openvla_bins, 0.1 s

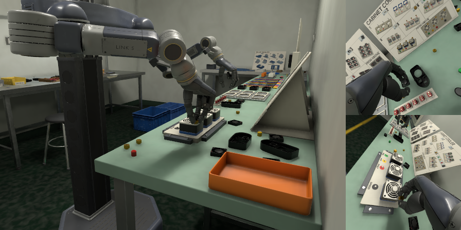R 68 11 723, -1 97 26, 74 -17 66, 6, tips 14 36 123, 24 57 125, 6 58 124, -10 41 57, -21 40 52. L 274 -150 1212, 0 97 26, -88 -12 46, 23, tips 15 -28 124, 24 -66 126, 6 -66 126, -10 -40 66, -21 -39 59. Base. Camera 267, 0 -97 -26

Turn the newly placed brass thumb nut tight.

128 128 128 127 153 135 0 128 128 128 128 128 128 128 128 128 128 128 128 128 128 128 128 128 128 128 128 128 60 128 128 128 128 128 128 128 128 128 128 128 128 128 128 128 128 128 128
